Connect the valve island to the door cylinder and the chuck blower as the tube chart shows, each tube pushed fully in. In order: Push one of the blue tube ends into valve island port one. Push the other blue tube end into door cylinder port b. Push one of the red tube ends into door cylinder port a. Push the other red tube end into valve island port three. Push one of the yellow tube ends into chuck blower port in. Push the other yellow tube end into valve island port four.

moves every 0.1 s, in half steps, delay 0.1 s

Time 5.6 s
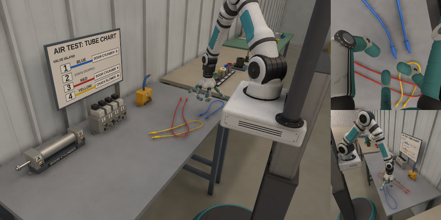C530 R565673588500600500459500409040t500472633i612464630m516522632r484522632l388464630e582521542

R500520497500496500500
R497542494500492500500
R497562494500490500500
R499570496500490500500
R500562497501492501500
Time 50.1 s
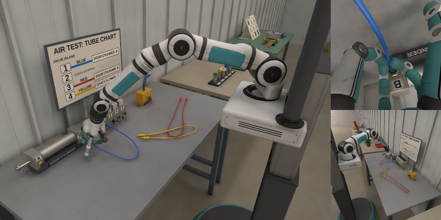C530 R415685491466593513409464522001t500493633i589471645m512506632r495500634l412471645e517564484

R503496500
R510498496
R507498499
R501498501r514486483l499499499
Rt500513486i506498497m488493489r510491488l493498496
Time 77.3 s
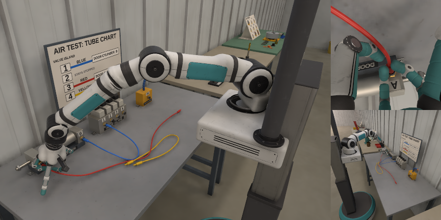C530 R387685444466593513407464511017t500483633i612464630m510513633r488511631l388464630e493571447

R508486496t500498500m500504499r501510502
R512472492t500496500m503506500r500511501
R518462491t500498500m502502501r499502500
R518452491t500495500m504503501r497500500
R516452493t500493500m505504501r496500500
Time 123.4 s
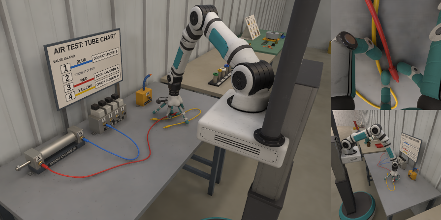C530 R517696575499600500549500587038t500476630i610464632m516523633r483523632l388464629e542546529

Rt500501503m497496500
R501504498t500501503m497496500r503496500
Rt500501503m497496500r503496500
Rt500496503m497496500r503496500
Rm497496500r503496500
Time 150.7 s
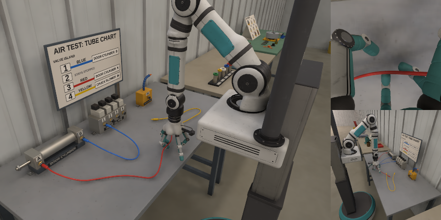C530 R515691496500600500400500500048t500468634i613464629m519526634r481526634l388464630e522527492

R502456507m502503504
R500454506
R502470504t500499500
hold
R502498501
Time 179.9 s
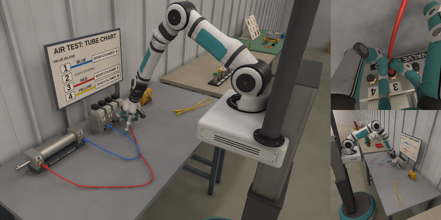C530 R451686544467593513408465515002t500494633i589471645m510509634r493501634l411471645e517542503

R499496504
R494496508
R489496509
R488494511
R488492511m487486483
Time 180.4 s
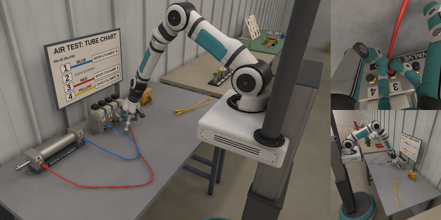C530 R450686544467593513408465515002t500494633i589471645m509509634r493500634l411471645e517542504

R488492511
R487494512r517487483
R488494511
R492494509
R492494509
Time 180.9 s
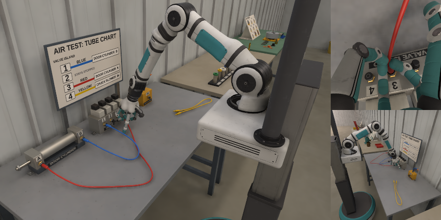C530 R449685545467594513407465515002t500494633i589471645m509509634r493500634l411471645e517543504

hold
hold
R503496503
R510498498
hold
R504498501r516487483l499500500
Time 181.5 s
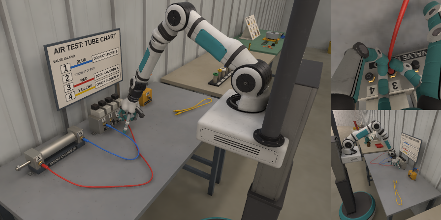C530 R450686544466593513408465515002t500494633i589471645m509509634r493500634l411471645e517542504

Rt500513486i506498497m490490487r512492488l493498497
R503496503t500501494i515495491m495497494r504503495l487495492
Rt500492499i519494488m499503498r498511499l481494487
Rt500491501i516494489m499503499r498512500l484495488
Rt500491502i511496492m498503499r496511501l488496491
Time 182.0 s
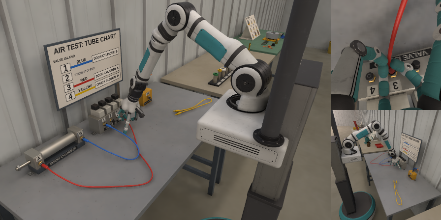C530 R450686545466593513408465515007t500490631i605466636m511511633r492504631l395466636e517542504

R500498500t500496501m498502499r498510502
Rt500499500m497502498r499509502
Rt500499500m498503498r500510502
R504494498t500497500i501500499m499505498r499511502
R508486496r500510503
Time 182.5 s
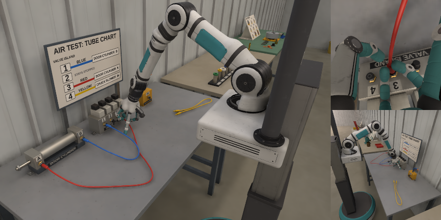C530 R450685545466593513408465515020t500483633i612463630m511513632r488514631l388464630e517542504

R512474492t500495500m501507500r499510502
R516462490t500497500m502503501r499500500
R518454489t500495500m504503501r497499499
R515454492t500494500m505503501r496499499
R511472496m504503501r497501500
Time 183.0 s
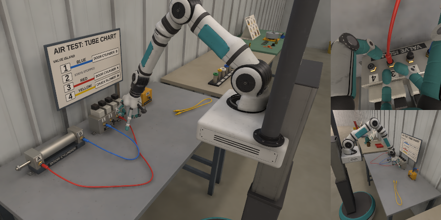C530 R453677543466593513408464515033t500476633i611464631m513520632r486522632l388464630e521535501

R506490500t500497500
hold
hold
R530492505498494499500
R561486512497488495500
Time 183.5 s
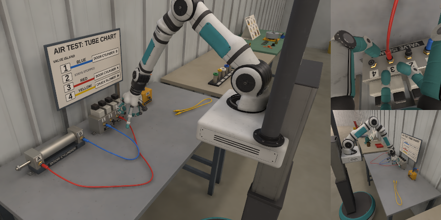C530 R454674542466593513408465514040t500472633i611464631m516522633r483523633l388464630e522532500

R588486533498480490500
R602492553498474487500
R610496565496470486500i502499498
R609498572496468486500
R607500572497466485500
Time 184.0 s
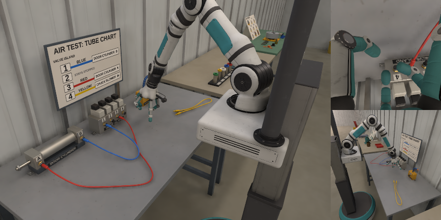C530 R479672554474596504404474494040t500472633i612464630m516522633r483523633l388464630e533528508

R605504574499464483500
R603506574501464483500
R603506577503466481500
R601508575504466483500
R601510575503466484500
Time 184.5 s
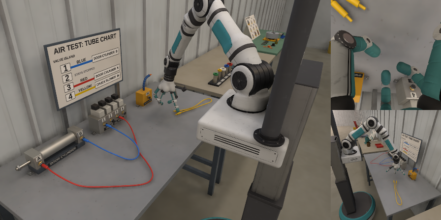C530 R506674575488599498408488463040t500472633i613463629m516522633r483523633l388464630e544532520

R597514574504470485500
R591516572506474487500
R571520555503480490500
R548520536504486493500
R523514517
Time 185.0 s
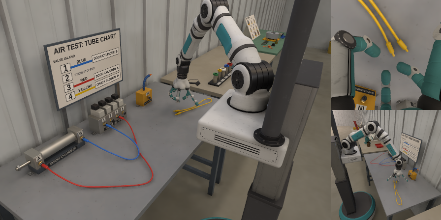C530 R529678593499600498419498441040t500472633i613463629m516522633r483523633l388464630e553539529

hold
hold
hold
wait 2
R500498497
R498498496
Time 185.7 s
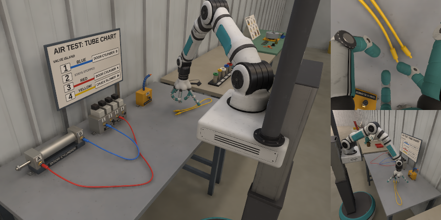C530 R530680595500600500420500440040t500472633i613463629m516522633r483523633l388464630e554541531

hold
hold
hold
R503524497500490500500
R504552498500482500500
R504564498500482500500
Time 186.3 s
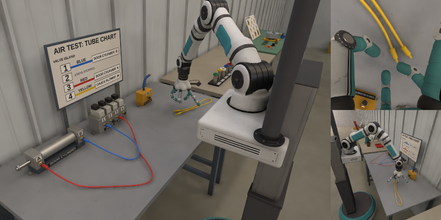C530 R530682595500600500422500438040t500472633i613463629m516522633r483523633l388464630e553542532

R503558500500486500500
R503544497
R501530498
R500514497
hold
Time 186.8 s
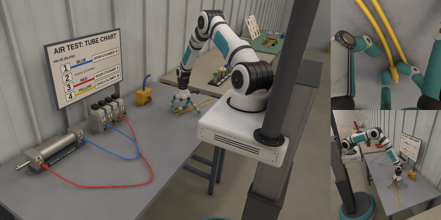C530 R531695595500600499428500430039t500472633i613463629m516521632r483523633l388464630e552552536

Rm501502502
Rm501503502
Rm501504502
R503504497503500500500
Rm501504503
R501508496m501504503
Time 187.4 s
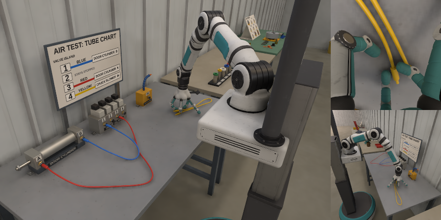C530 R531696595500600499429499430039t500472633i613463629m516521631r483523633l388464630e552553536

R501510496t500501500m501503502r501499500
Rt500505500m498499501r503496500
R501508496503500500500t500505500m498498501
R501508496t500505500r503496500
Rt500504500m498498502r503496500
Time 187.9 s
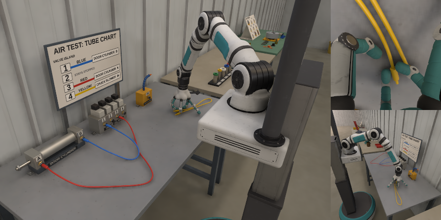C530 R531696595500600499429499430032t500477633i613463629m515519631r486520633l388464630e552553537

Rt500504500r503496500
Rt500504500m497499502r503496500
Rt500504500m497499501r503496500
Rt500505500m496499501r503496500
Rt500505500m496499501r503496500
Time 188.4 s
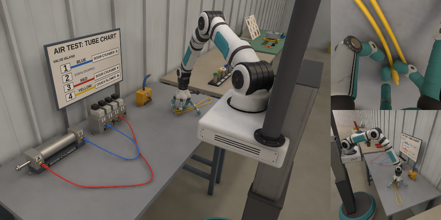C530 R531696595499600499429499430020t500483633i613463629m513515631r490514633l388464630e552553536

Rt500505500m497499502r503495500
Rt500505500m497499502r503495500
Rt500505500m497499502r504496500
Rt500505500m500502501r504496500
Rt500506499r505495501
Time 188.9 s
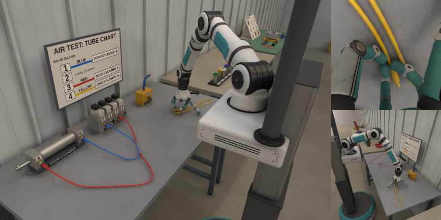C530 R531696595500600499429499430007t500490633i613463629m510512632r493507634l388464630e552553537

Rt500506499r505495501
Rt500506499r505495499
Rt500506500r501499499
Rt500503497m497500500r503496498
Rt500510489i497501502m493494494r508489491l501500501
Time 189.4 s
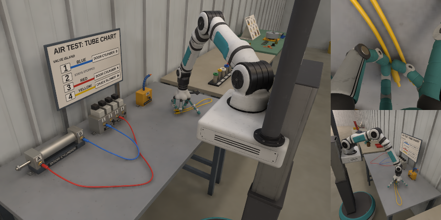C530 R531696595500600500429500430003t500496635i613463629m512513632r496506635l388464630e552553536

Rt500516482i495502505m489488488r512483484l504501503
Rt500519480i492503507m487486486r514482481l507502506
Ri493502505m488487487l506502505
R504502495i494502505l506502505
R503496497i494502505l506502505
